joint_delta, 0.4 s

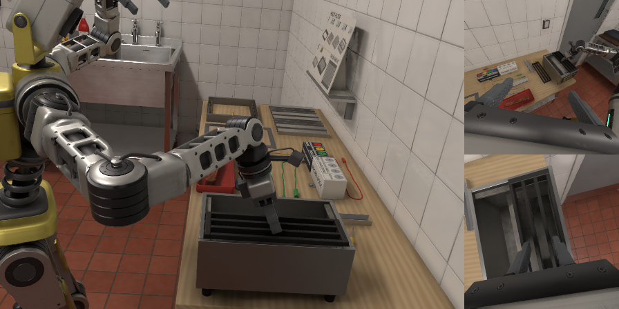R joints 74 82 -69 109 -109 81 53, 450 -436 173, 35 -17 -92, -43 -90 0, 44. L joints 98 41 -23 110 -75 101 15, 344 132 539, 46 -69 -56, -87 -48 -12, 110. Torso joints 466. Base. Camera -10 -1084 657, 43 81 -40, 90 -44 8

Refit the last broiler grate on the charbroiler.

R561344487419473576548500 L503499500498501501501500 T499 B500500500
